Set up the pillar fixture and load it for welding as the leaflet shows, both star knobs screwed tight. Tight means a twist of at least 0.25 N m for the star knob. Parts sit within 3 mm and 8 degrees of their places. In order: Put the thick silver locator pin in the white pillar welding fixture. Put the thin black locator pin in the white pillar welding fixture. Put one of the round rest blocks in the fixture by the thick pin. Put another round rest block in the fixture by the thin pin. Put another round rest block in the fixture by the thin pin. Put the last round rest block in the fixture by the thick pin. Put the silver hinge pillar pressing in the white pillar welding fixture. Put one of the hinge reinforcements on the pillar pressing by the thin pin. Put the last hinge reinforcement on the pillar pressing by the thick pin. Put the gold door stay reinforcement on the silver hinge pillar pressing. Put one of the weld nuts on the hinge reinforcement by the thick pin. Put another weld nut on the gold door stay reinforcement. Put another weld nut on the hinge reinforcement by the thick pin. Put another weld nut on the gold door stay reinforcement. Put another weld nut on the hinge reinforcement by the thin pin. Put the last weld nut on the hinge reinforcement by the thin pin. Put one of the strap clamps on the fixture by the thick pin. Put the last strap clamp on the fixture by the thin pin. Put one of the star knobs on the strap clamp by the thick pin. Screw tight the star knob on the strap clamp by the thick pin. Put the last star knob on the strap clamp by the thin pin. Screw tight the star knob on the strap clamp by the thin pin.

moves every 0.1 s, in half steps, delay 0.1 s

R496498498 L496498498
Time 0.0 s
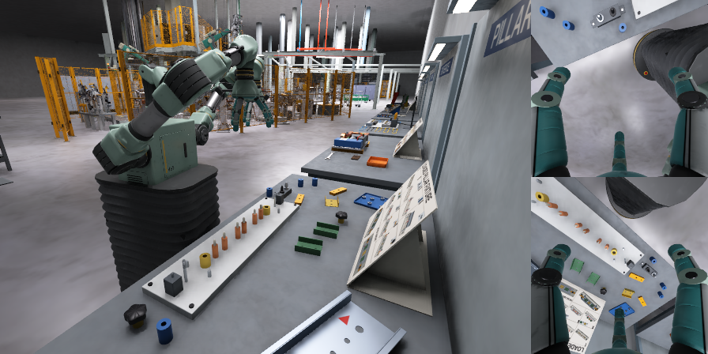C519 R483527483500600500534500594142t500418647i571541647m429541647e450493426 L488534561500600500466500406142t500582647i571459647m429459647e446489616

R496494498 L496494498
R496486498e502488502 L496484500e504488498
R496472500e502476502 L498470500e504474498
R496456500e502460502 L498456500e504458498
R496444500e500448504 L496444498e502446496
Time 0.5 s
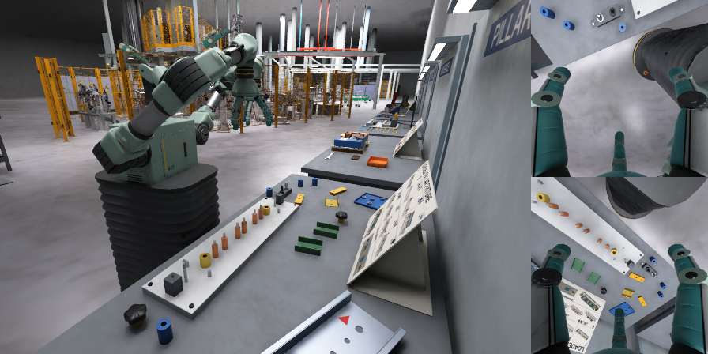C519 R483524483500600500534500594142t500418647i571541647m429541647e450490426 L488531561500600500466500406142t500582647i571459647m429459647e446486616

R496434498e498440506 L496434498e500440494
R496434498e498440506 L496432498e500440494
R496440498e500446504 L496440500e502444498
R498446500e502448502 L498444500e504446498
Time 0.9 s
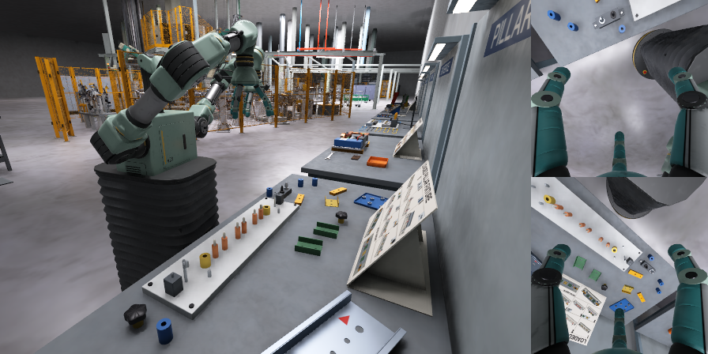C519 R483514483500600500534500594142t500418647i571541647m429541647e449480427 L488520560500600500466500406142t500582647i571459647m429459647e446476615

R498446500e504448502 L498446500e504446498
R498444500e502446502 L498444498e504444498
R496442498e502446502 L496442498e504444498
R496442498e502446502 L496442498e504444498
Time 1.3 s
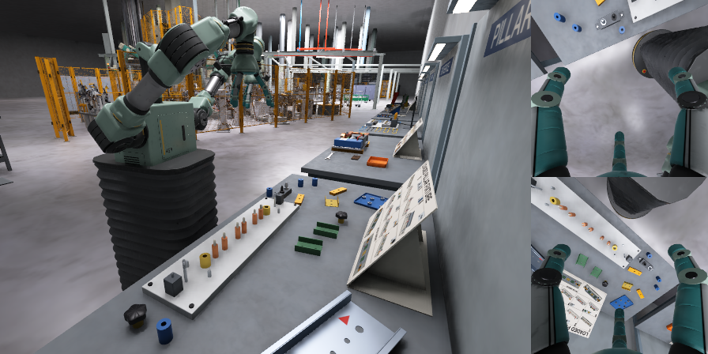C519 R483506483500600500534500594142t500418647i571541647m429541647e449471427 L488513561500600500466500406142t500582647i571459647m429459647e446467615

R496444498e502448500 L496442498e504446498
R496442498e502446502 L496442500e502444498
R496442500e502446502 L496442500e504444498
R496442500e502444502 L496440500e502444498
